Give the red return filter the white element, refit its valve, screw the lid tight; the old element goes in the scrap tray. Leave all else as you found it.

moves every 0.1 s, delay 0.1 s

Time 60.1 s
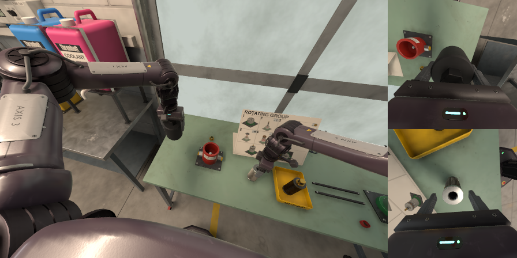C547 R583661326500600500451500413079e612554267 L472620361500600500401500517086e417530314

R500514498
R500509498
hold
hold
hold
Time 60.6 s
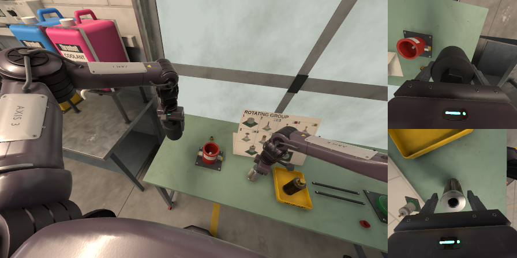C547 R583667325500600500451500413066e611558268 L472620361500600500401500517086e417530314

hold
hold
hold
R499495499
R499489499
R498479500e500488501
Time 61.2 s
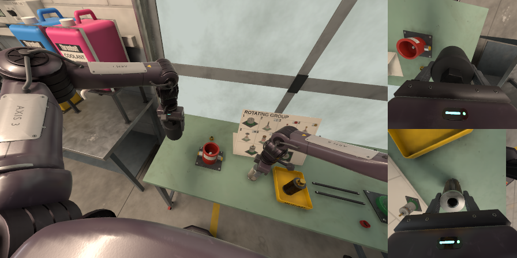C547 R582665325500600500451500413053e611557268 L472620361500600500401500517086e417530314

R496470501e500485502
R490464503e498485504
R484460506e494484507 Le504501502
R476462510e487484514
R469467514e481486520
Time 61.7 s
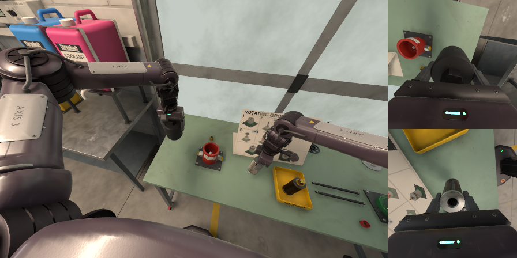C547 R577648328500600500451501413053e612549268 L472620361500600500401500517086e417530314

R463472518e474483525
R460477520e469485527
R458480520e463486528
R457482520e460485526
R457486520
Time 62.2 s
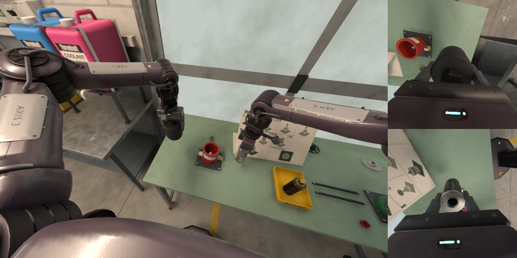C547 R556635339501600500451500413053e598540280 L472620360500600500401500517086e417530313

R456491521
R456496521
R457500520
R461501518
R468501515
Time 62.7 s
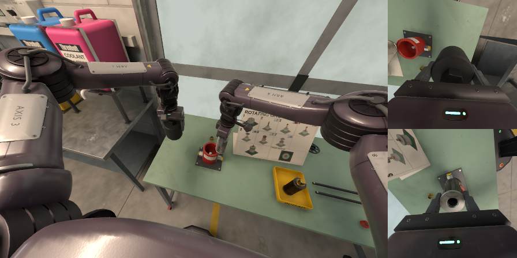C547 R532632351500600500451500413053e575540291 L472620360500600500401500517086e418530313

R478500510
R487499505
R496499501
hold
hold
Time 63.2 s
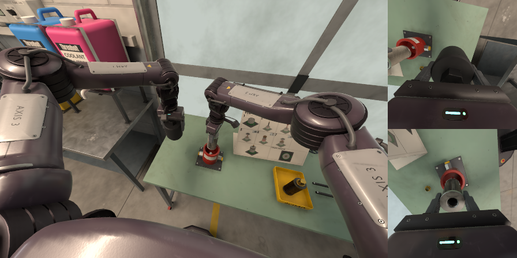C547 R523633355500600500451500413053e561543294 L472620360500600500402500517086e418530313

hold
R500499497
hold
R501499496
hold
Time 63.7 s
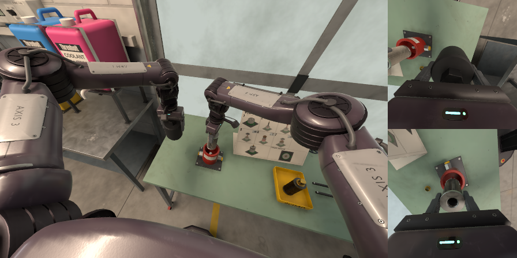C547 R523633355500600500451500413053e561543294 L472620360500600500401500517086e418530313

R502499497
hold
hold
hold
R501503497
R502508497
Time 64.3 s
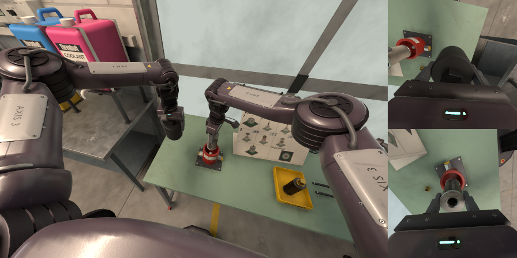C547 R523633355500600500451500413053e562543294 L472620360500600500401500517086e418530313

R503516497
R503522498e493512502
R501527497
R501527497
R501523498
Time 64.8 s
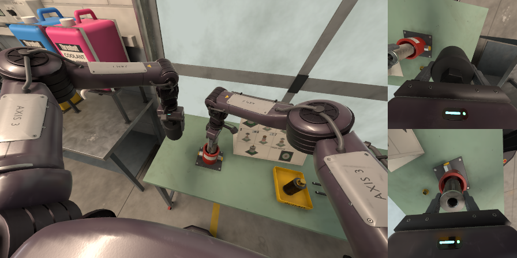C547 R523643355500600500451500413053e560548294 L472620360500600500401500517086e418530313

R501518498
R501513497
R501510497
R501505498
R501503497
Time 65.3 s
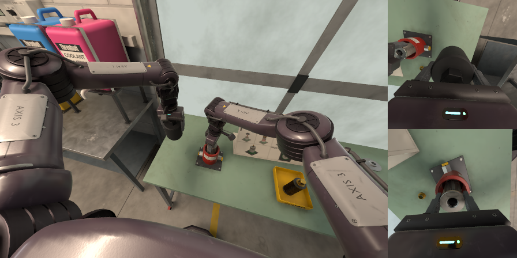C547 R523653355500600500451500413053e558554294 L472620360500600500401500517086e418530313

hold
hold
hold
R501499498
hold
hold
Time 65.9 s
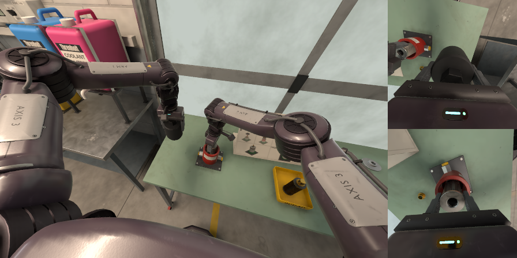C547 R523654355500600500451500413053e558555294 L472620361500600500401500517086e418530313

hold
R501499497500500500517
hold
hold
hold
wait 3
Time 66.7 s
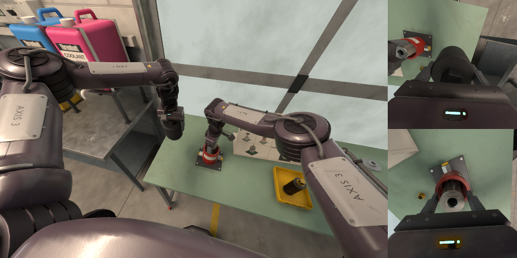C547 R523654355500600500451500413070e558555294 L472620360500600500401500517086e418530313

R502495498
R502490497
R502481496
R504470496
R511467493
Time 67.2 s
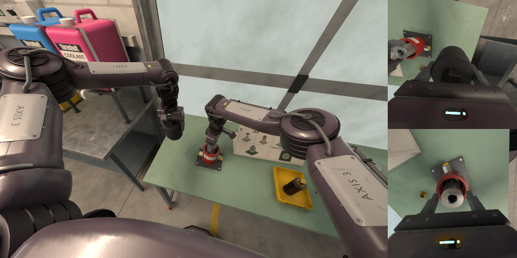C547 R524648354500600500451500413069e560552294 L472620360500600500401500517086e418530313

R520470488
R531479483
R541490479499500501478
R547498477e543494485
R548501476e541494482
